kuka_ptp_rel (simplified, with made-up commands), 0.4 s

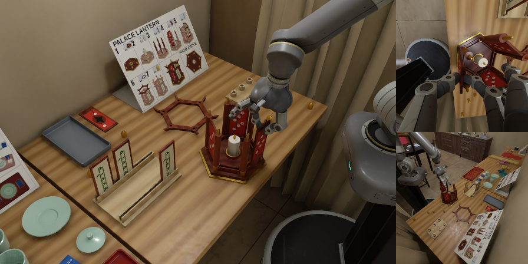R joints -16 -2 -17 138 -18 46 26, 406 -24 219, 7 -5 -100, 82 -57 9, 1, tips 0 -15 175, 30 96 176, 0 10 178, -30 100 175. Torso joints 756. Base. Camera 488 806 969, 10 -71 -69, -99 -15 2

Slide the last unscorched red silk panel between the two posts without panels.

PTP_REL {A1 0.62, A2 2.29, A3 -0.69, A4 -1.42, A5 1.41, A6 -1.03, A7 -1.81}
GRIP(0.0)
